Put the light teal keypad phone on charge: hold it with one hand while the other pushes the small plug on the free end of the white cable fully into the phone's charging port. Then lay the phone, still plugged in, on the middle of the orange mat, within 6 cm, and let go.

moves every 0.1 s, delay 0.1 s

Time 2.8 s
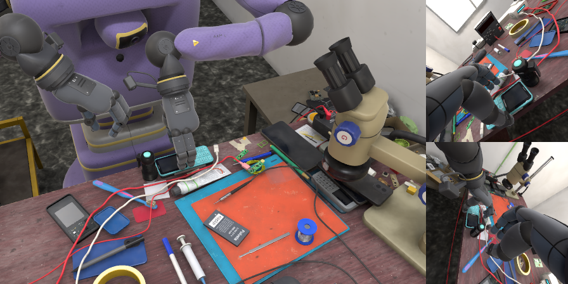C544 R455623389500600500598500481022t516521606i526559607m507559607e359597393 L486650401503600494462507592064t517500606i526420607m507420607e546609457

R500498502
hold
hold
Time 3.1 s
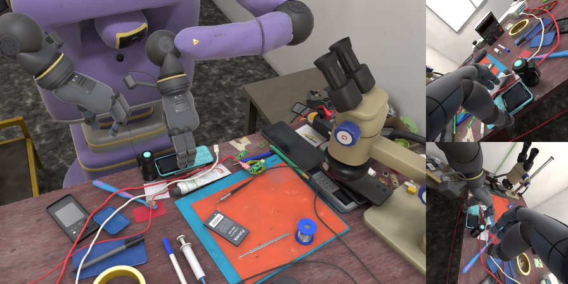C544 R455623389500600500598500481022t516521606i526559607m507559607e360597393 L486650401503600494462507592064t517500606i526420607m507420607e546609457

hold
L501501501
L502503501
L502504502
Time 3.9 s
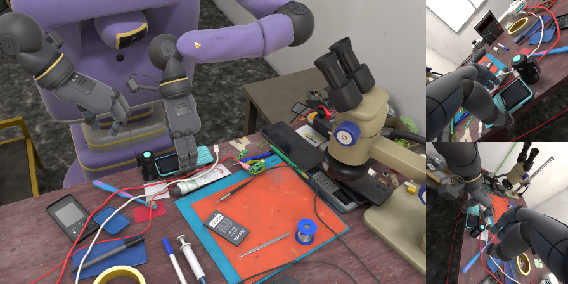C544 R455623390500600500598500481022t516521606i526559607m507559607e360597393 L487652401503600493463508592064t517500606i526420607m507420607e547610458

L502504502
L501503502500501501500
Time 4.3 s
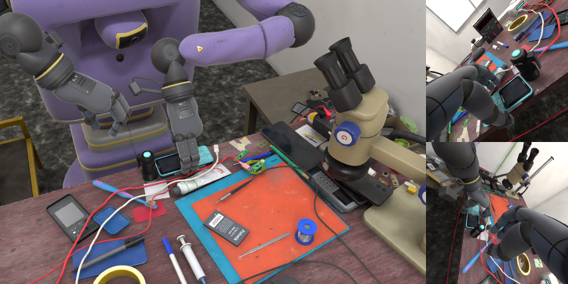C544 R455623389500600500598500481022t516521606i526559607m507559607e360597393 L488654402502600493463507593064t517500606i526420607m507420607e548611459

L500505501
L500504501
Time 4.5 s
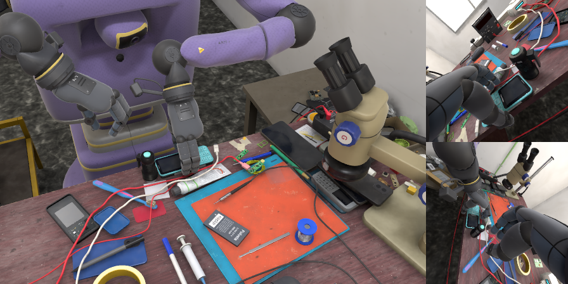C544 R455623390500600500598500481022t516521606i526559607m507559607e360597393 L488655402502600493463507593064t517500606i526420607m507420607e548612459

L500504501
L500504501
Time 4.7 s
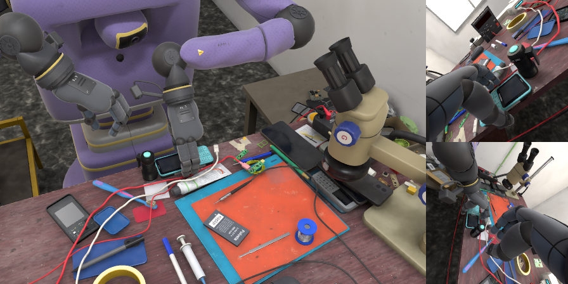C544 R455623389500600500598500481022t516521606i526559607m507559607e360597393 L488657402502600493463507593064t517500606i526420607m507420607e548613459

L500504501
L500499501
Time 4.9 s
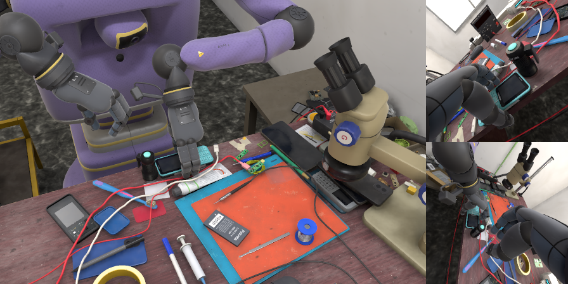C544 R455623390500600500598500481022t516521606i526559607m507559607e359597393 L488658402502600493463507593064t517500606i526420607m507420607e548613459

L500498501
hold
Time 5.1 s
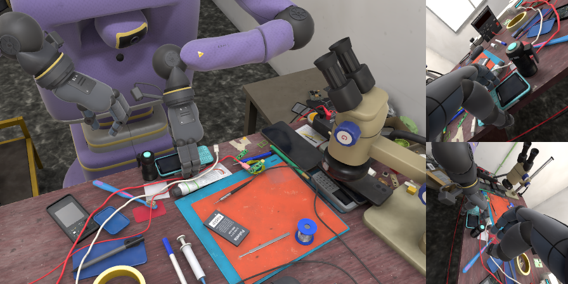C544 R455623390500600500598500481022t516521606i526559607m507559607e360597393 L488658402502600493463508593064t517500606i526420607m507420607e548613459

Lm500500499
Li500500499
hold
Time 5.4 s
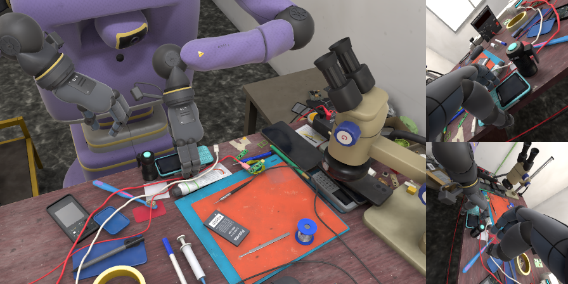C544 R455623389500600500598500481022t516521606i526559607m507559607e360597393 L488658402502600493463507593064t517500606i526420606m507420606e548613459

hold
L499498502
L499497503i500500501m500500501
L498497504
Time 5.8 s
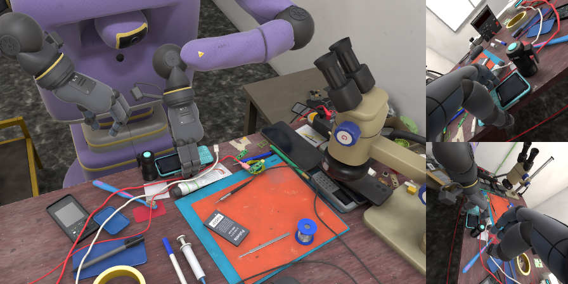C544 R455623389500600500598500481022t516521606i526559607m507559607e360597393 L488658402502600493463507593064t517500606i526420606m507420606e548613459

L499498505
hold
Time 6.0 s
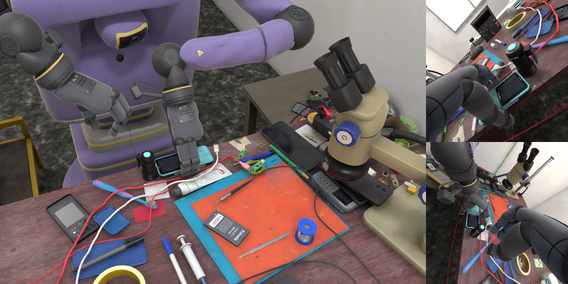C544 R455623390500600500598500481022t516521606i526559607m507559607e360597393 L488657402502600493463507593064t517500606i526420607m507420607e548613459

hold
hold
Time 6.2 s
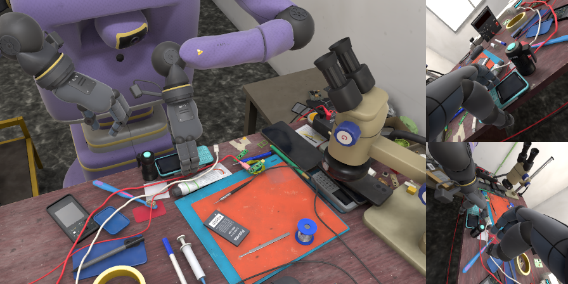C544 R455623390500600500598500481022t516521606i526559607m507559607e360597393 L487657403502600493463507593064t517500606i526420607m507420607e548613459

hold
Lt500498500i500502500m500502500
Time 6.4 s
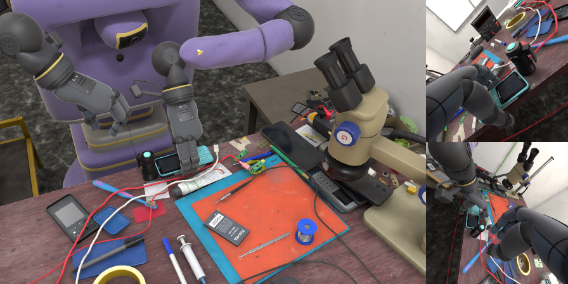C544 R455623389500600500598500481022t516521606i526559607m507559607e360597393 L488657403502600493463507593064t517500606i526420607m507420607e548613459

L499498502t500496500i500504500m500504500
L499498503t500496500
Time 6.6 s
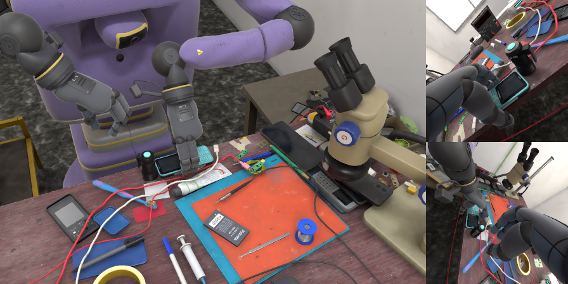C544 R455623389500600500598500481022t516521606i526559607m507559607e360597393 L488657403502600493463507593064t517500606i526420607m507420607e548613459

L499500503t500494501i500504500m500502500
L499502502t500482499i500512498m500506499
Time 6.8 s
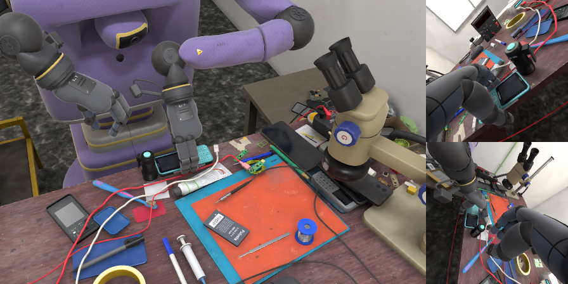C544 R455623389500600500598500481022t516521606i526559607m507559607e360597393 L487657403502600493463507593059t517497606i526422607m507422607e548613459

L499503501t501470496i500521496m500511499
L499504501t500504499i500501500m500501500
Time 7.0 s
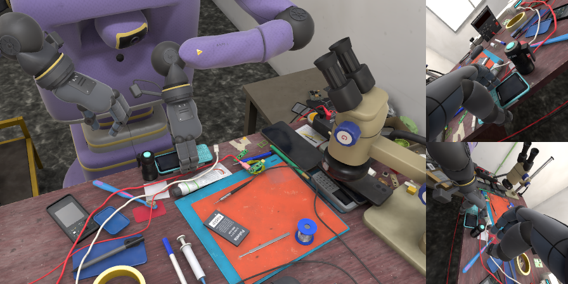C544 R455623390500600500598500481022t516521606i526559607m507559607e360597393 L487657404502600493463507593052t517492606i526424607m507424607e548614459

L500499501500500500500t500508499i500498500m500498500
L500498502t499510499
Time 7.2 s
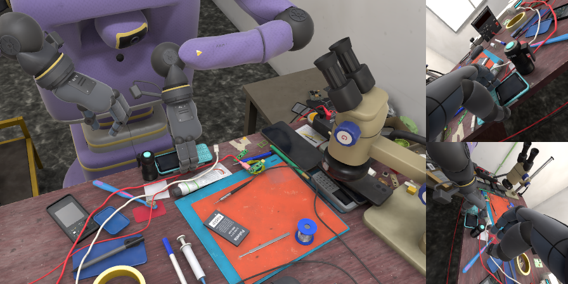C544 R455623390500600500598500481022t516521606i526559607m507559607e359597393 L487658403503600492463508592047t517488606i526426606m507426606e547614459

hold
Lt500501500
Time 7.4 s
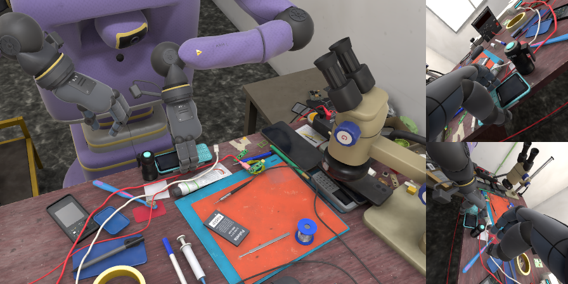C544 R455623389500600500598500481022t516521606i526559607m507559607e360597393 L487657403503600492463508593055t517495605i526424606m507424606e548614459

hold
Lm500500501
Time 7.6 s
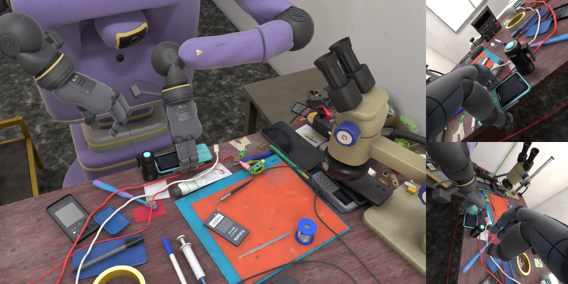C544 R455623389500600500598500481022t516521606i526559607m507559607e360597393 L487657404503600493463508593058t516497605i526424606m507424606e548614459

Lt500496500i500503500m500502500
Lt500494500i500505500m500505500
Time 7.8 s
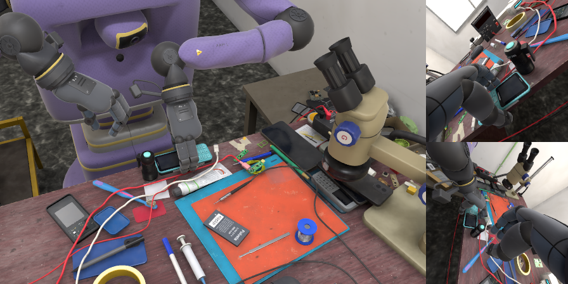C544 R455623390500600500598500481022t516521606i526559607m507559607e360597393 L487657404503600493463508593057t517496605i526424606m507424606e548614460

Lt500494500i500505500
Lt500494500i500505500m500505500
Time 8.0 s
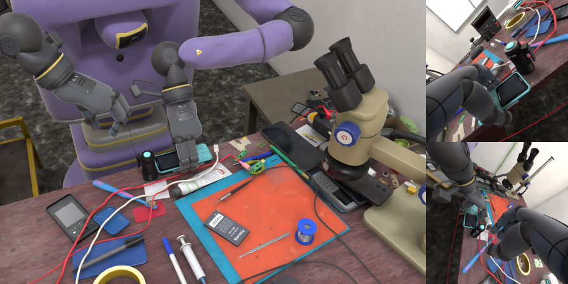C544 R455623390500600500598500481022t516521606i526559607m507559607e360597393 L487657404503600493463508593053t517494605i526425606m507425606e548614460

Lt500499500i500505500m500499500
Lt500494500i500504500m500502500
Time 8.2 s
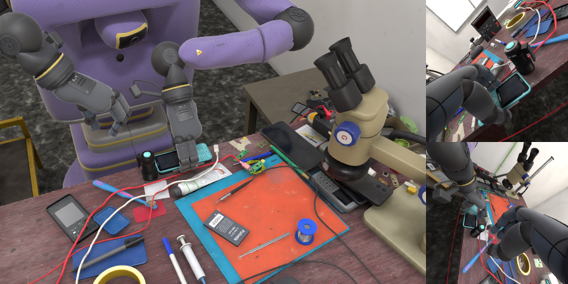C544 R455623389500600500598500481022t516521606i526559607m507559607e360597393 L487657404503600493463508593049t517492605i526427606m507427606e548614460

Lt501487499i500508499m500504500
Lt501480498i500513498m500507499
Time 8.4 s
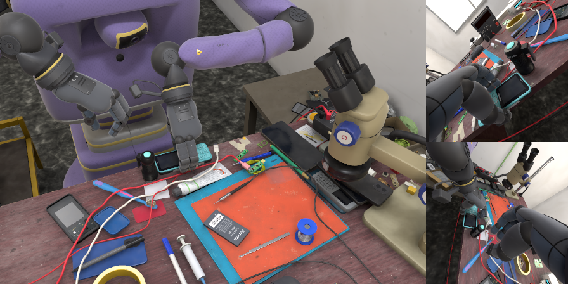C544 R455623389500600500598500481022t516521606i526559607m507559607e360597393 L487657404503600493463508593049t517492605i526427606m507427606e548614460

hold
Li500514498m500508499
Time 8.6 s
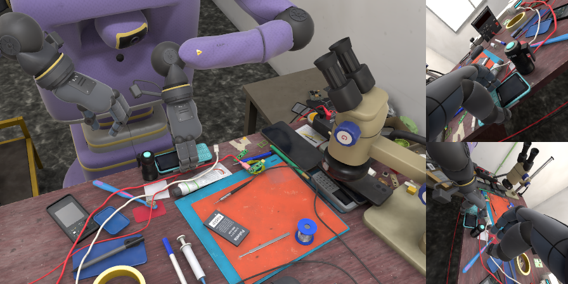C544 R455623389500600500598500481022t516521606i526559607m507559607e360597393 L487657404503600493463508593047t517490605i526427606m507427606e548614460

Lt501482497
hold
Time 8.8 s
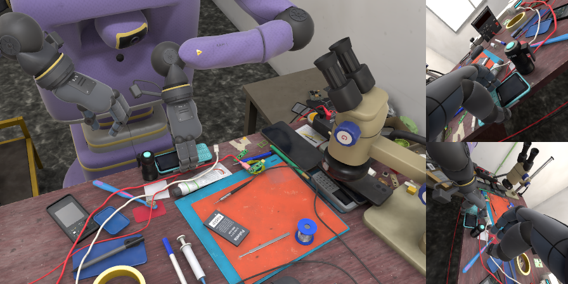C544 R455623389500600500598500481022t516521606i526559607m507559607e360597393 L487657404503600493463508593047t517490606i526428606m507428606e548614460

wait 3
L499500502
hold
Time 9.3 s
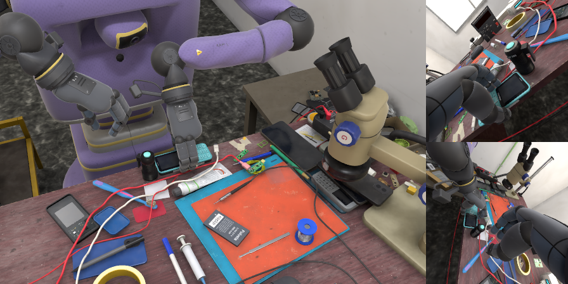C544 R455623389500600500598500481022t516521606i526559607m507559607e360597393 L487657404503600493463508593047t517490605i526428606m507427606e548614460

hold
hold
